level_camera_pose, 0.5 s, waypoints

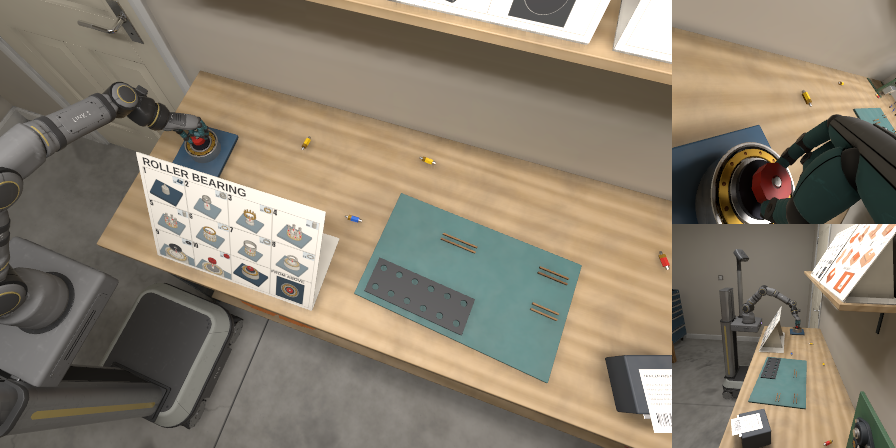R -413 919 611, 0 100 0, 100 0 9, 15, tips 7 20 104, 14 58 105, 6 38 53. Base. Camera 1871, -5 93 36, 100 5 0
R397730403500600500600500509015t500500500i500500500m500500500 B500500500

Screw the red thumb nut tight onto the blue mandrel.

R397730403500600500599500485001t515533486i503468485
